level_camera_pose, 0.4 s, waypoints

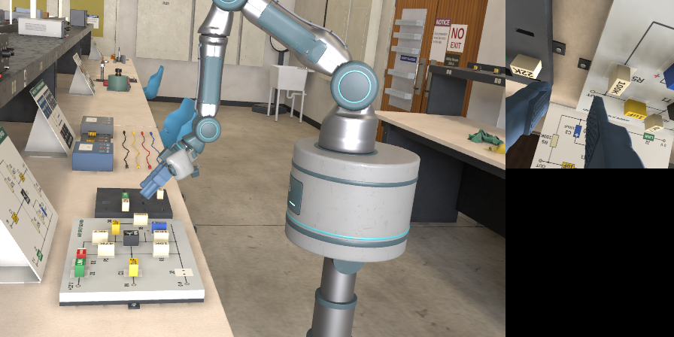R -255 485 1539, -61 77 -16, 23 -2 -97, 44. Base. Camera 597, 2 24 97, 100 -9 0
R436621635439577484523498403044 B500500500

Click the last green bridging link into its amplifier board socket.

R415629669439578486522500402044
